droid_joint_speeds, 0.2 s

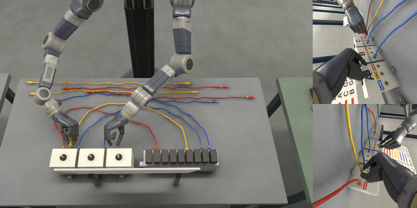R joints 59 51 -69 63 104 -48 -135, 652 -303 59, 83 -1 -55, 3 100 4, 0, tips 14 37 125, 16 60 126, 7 44 67, -10 41 60, -22 40 54. L joints -3 53 -41 58 44 -44 -72, 680 -95 114, 73 -3 -68, 0 100 -4, 7, tips 15 -31 124, 15 -63 126, 6 -44 74, -9 -40 66, -21 -39 59. Torso joints 608. Base. Camera 1076 81 1202, -47 1 -88, 1 100 0

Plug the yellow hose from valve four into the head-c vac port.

[-0.14, 0.03, 0.03, -0.16, 0.00, 0.05, 0.05, 1.00, 0.000, 0.000, 0.000, 0.000, 0.000, 0.000, 0.000, 0.000, 0.000, 0.000, 0.000, 0.000, 0.000, 0.000, 0.000, 0.00, 0.00, 0.00, 0.01, 0.00, 0.00, 0.00, 0.93, 0.000, 0.000, 0.000, 0.000, 0.000, 0.000, 0.000, 0.000, 0.000, 0.000, 0.000, 0.000, 0.000, 0.000, 0.000, 0.000, 0.000, 0.000, 0.00]
